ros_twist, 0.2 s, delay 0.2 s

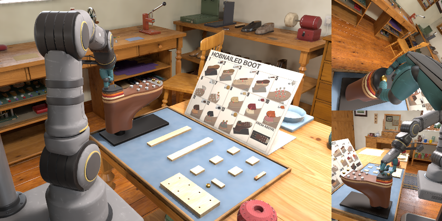R 355 349 212, 0 0 -100, 65 76 0, 9, tips 14 24 90, 15 55 92, 5 37 62. Base. Camera -140 -553 609, 58 69 -43, 76 -64 -1

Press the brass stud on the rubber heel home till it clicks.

twist: {linear: {x: 0.000, y: 0.000, z: 0.000}, angular: {x: 0.00, y: 0.00, z: 0.00}}
gripper: {position: 0.000}
thumb: {thumb_x: 0.000, thumb_y: 0.000, thumb_z: 0.000}
index: {index_x: 0.002, index_y: -0.019, index_z: 0.001}
middle: {middle_x: 0.000, middle_y: 0.000, middle_z: 0.000}
cmd_vel: {linear: {x: 0.000, y: 0.000}, angular: {z: 0.00}}
